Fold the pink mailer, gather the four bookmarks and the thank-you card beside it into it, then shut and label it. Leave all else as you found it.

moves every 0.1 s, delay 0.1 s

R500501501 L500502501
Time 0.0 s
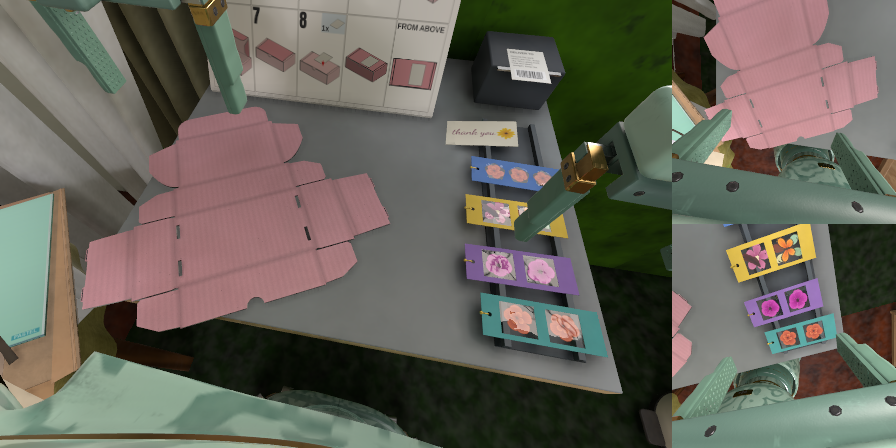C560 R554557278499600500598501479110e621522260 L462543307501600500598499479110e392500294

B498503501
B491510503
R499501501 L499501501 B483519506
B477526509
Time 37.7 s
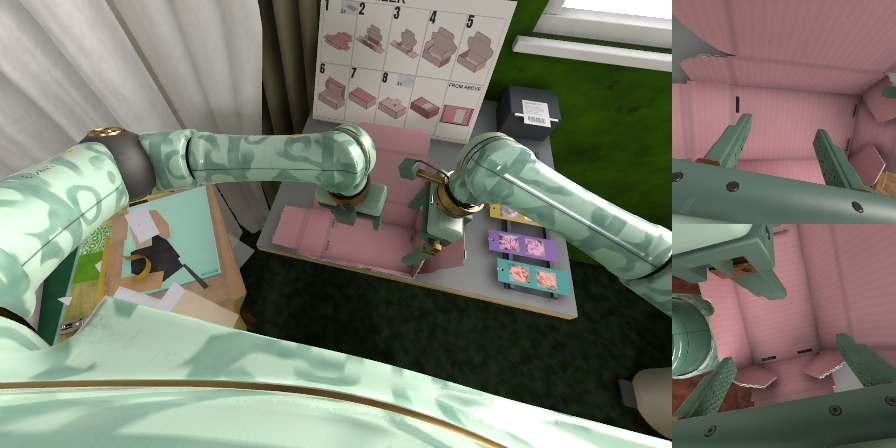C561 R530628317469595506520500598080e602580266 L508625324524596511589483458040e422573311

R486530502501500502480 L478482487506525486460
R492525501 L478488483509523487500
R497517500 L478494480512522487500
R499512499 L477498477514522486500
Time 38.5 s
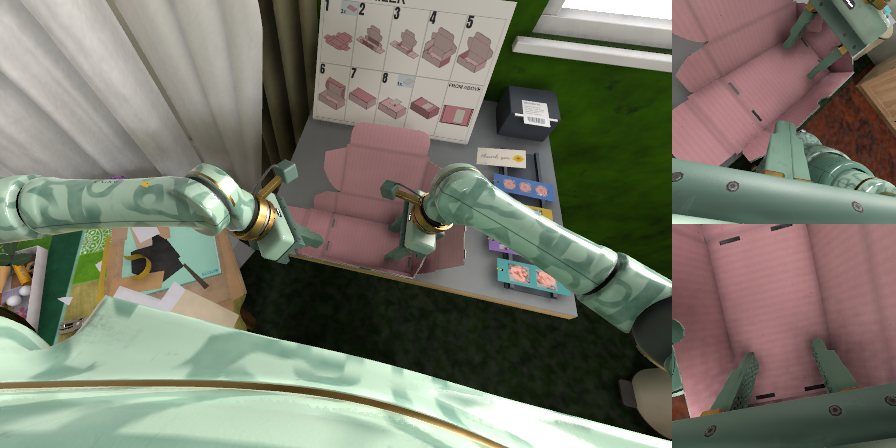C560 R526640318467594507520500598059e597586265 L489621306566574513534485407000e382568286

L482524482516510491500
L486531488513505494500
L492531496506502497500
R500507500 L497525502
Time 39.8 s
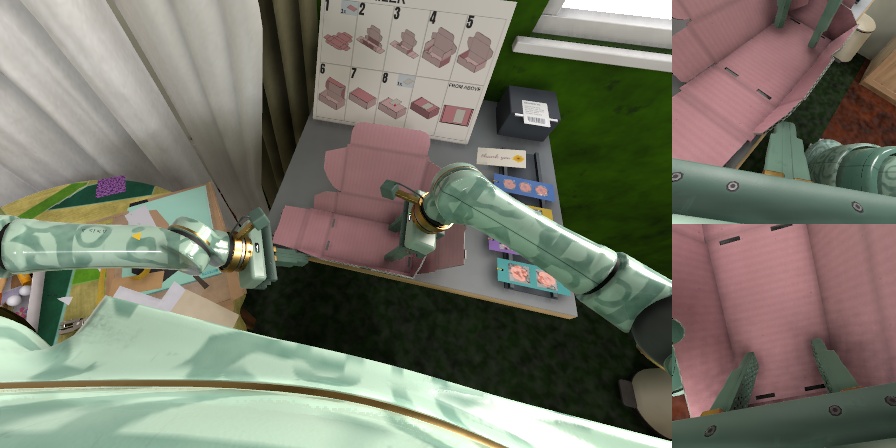C560 R526640318467594506520501598059e597586265 L484636309575564518524500403000e381570282

L515499518
L519498513
R500507499501500500500 L521497506
L522497502
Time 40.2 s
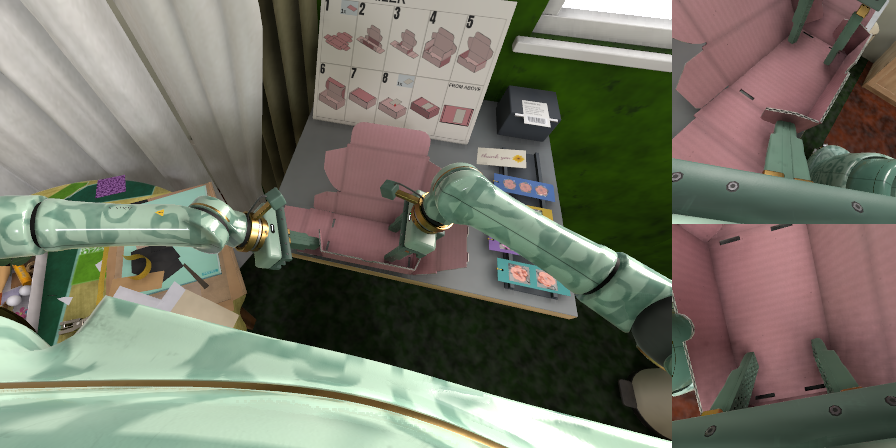C560 R526640318467594506521501598059e597586265 L491635316574564518523500403000e386573287

L520499497
L516499495
L509500496
L497500502
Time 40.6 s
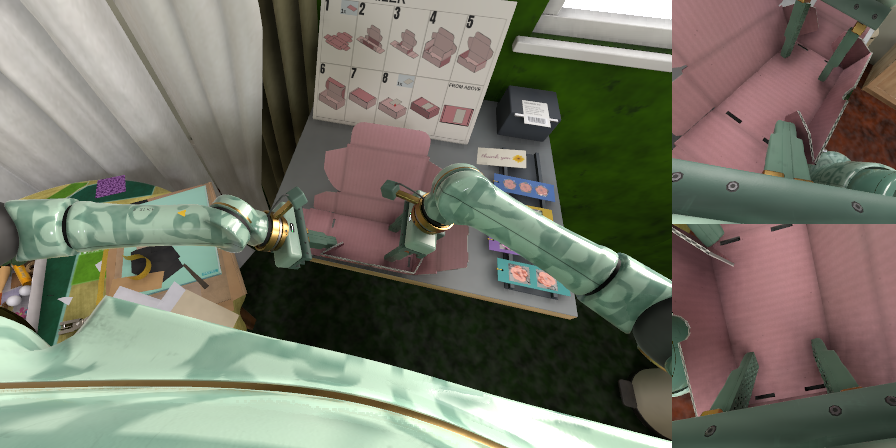C560 R526640318466594507521501598059e597586265 L499634315574564518523500403000e391578288

L481500510
L468501520e483470507
L464501529
L468500535499501499500
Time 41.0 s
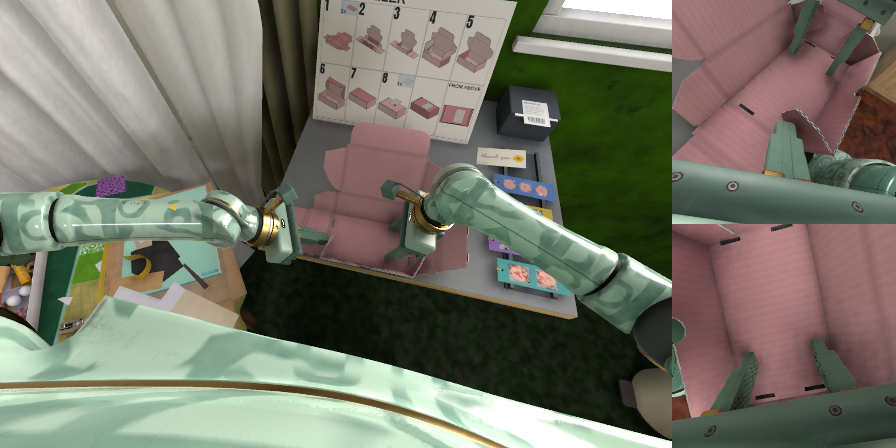C560 R526640318466594507521500598059e597586265 L489635321574564518524500403000e385567291

L478500534
L486499533
L490500531
L499500534500500500500
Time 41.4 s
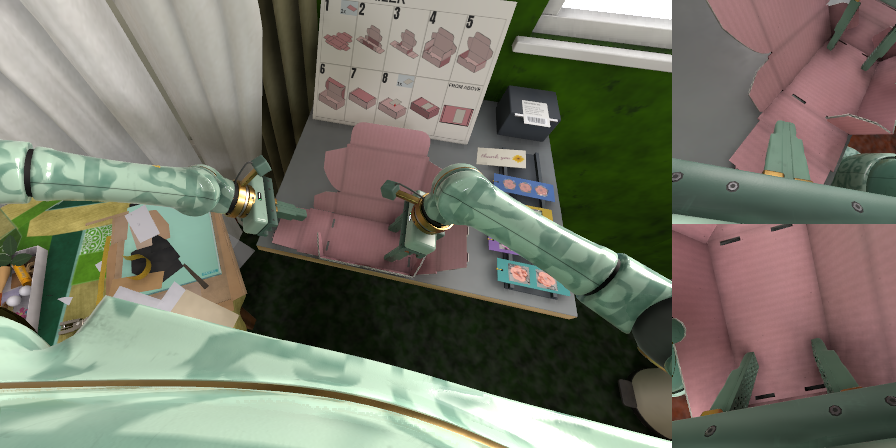C560 R526640318466594507521501598059e597586265 L480635336575564518524500403000e386559297

L509500538
L521501531
L529502517
L526501500
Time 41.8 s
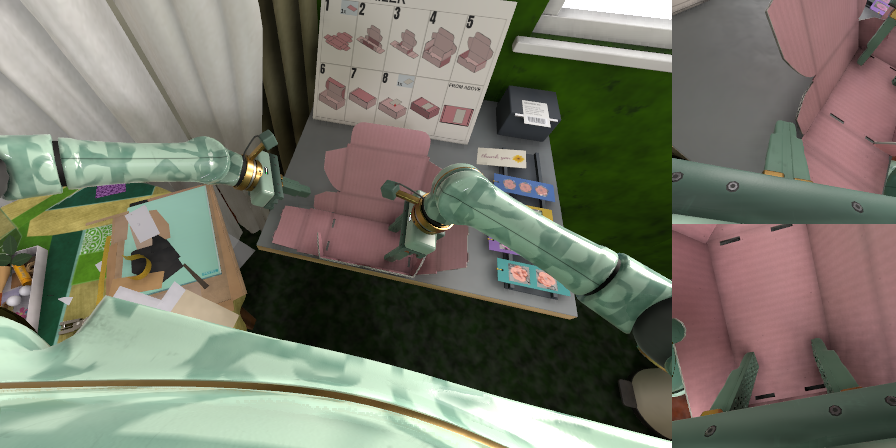C560 R526640318466594507521501598059e597586265 L485635349575564518524500403000e395564302

L517501487
L507501478e501485508
L500502472e497484505
L501501471e493495497
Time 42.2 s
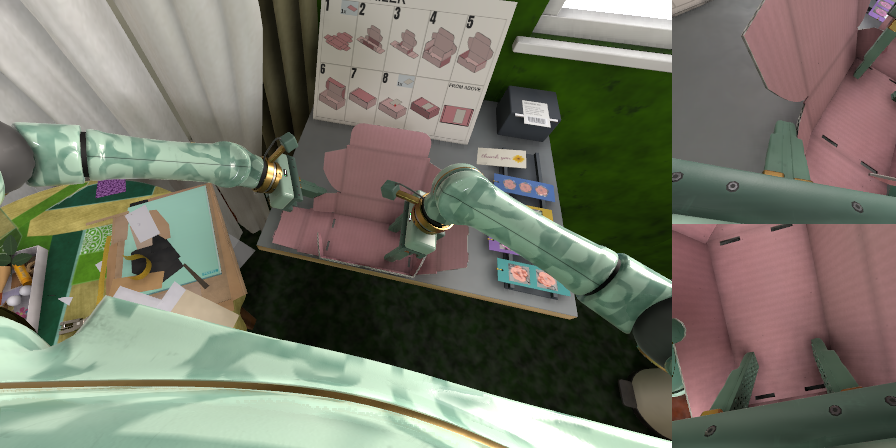C560 R526640318466594507521501598059e597586265 L491635343575564519524500403000e396559306

L507500473e491512488
L513499478e495522486
L518498483e501523489
L521498489500499500500e507519495
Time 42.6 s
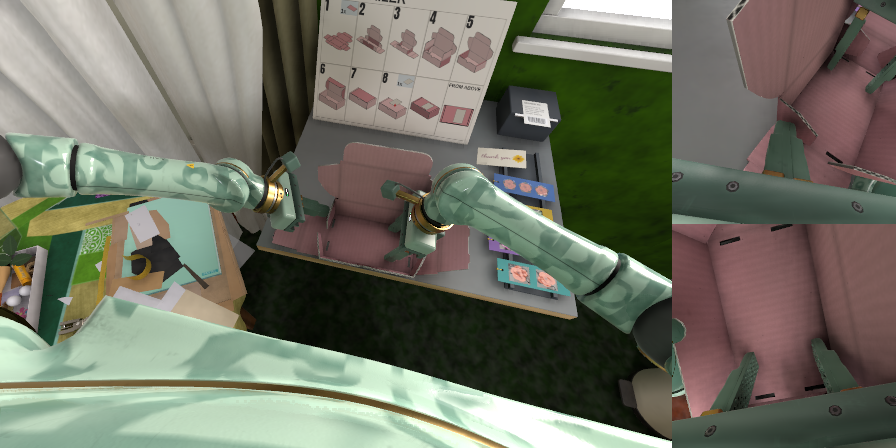C560 R526640318466594507520501598059e597586265 L495635333575564518523500403000e395566301

L520500495e510514499
L514500498500500500500e508509500
L505500499e503503500
L487500499
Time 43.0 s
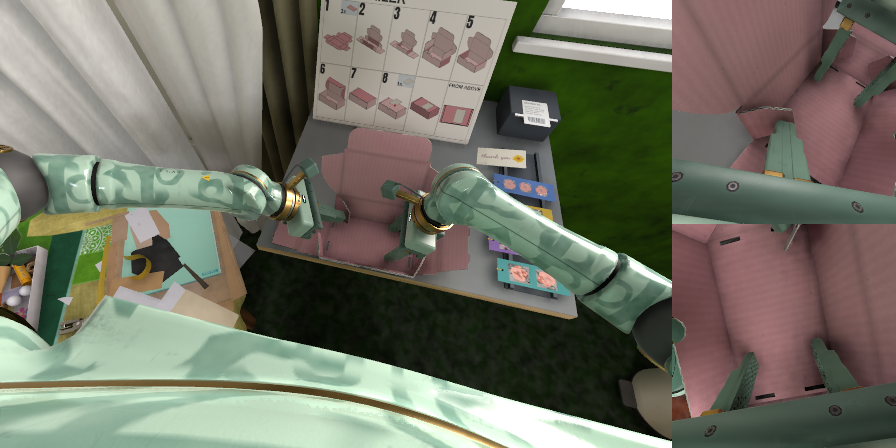C560 R526640318466594507520501598059e597586265 L502635331575564518524500403000e398570301

L469500499500501501500
L461499498499507509500e482468504
L462497496498515519500e493460514
L466495496497519525500
